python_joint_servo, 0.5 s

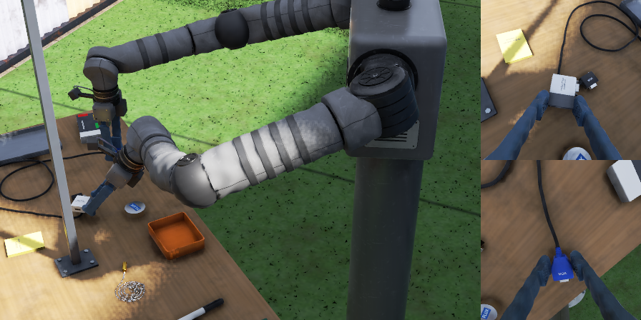R joints 71 12 -74 40 -142 101 -1, 695 -159 51, 0 0 -100, -5 -100 0, 32. L joints 71 23 -96 86 -164 71 55, 683 65 54, 62 -6 -79, -9 -100 0, 40. Camera 120 1527 1186, 12 -82 -56, -99 -13 -3
right.servo_j([1.248, 0.201, -1.297, 0.705, -2.477, 1.758, -0.013])
right.gripper.move(0.032)
left.servo_j([1.246, 0.407, -1.679, 1.495, -2.864, 1.235, 0.967])
left.gripper.move(0.040)

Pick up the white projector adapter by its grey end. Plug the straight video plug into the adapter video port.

right.servo_j([1.241, 0.231, -1.288, 0.765, -2.496, 1.783, 0.848])
right.gripper.move(0.000)
left.servo_j([1.333, 0.203, -1.817, 1.468, -2.860, 1.346, 1.151])
left.gripper.move(0.030)
